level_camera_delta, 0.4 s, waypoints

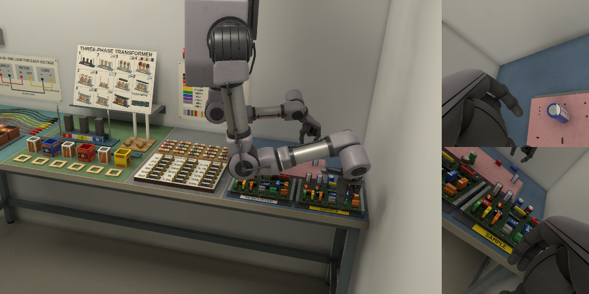R 413 733 1182, 0 100 -1, 28 1 96, 34, tips 15 22 125, 23 72 125, 5 72 125, -11 40 66, -27 38 59. L 400 745 1680, -8 99 10, -93 -4 -38, 23, tips 15 -20 124, 23 -73 125, 5 -44 74, -11 -40 66, -27 -38 59. Base. Camera 844, 1 42 91, 100 -3 0

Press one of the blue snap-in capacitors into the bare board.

R500500500t500500500i500500500r500500500l500500500 L518527559507448500501t500500500i500500500m500500500r500500500l500500500 B500500500
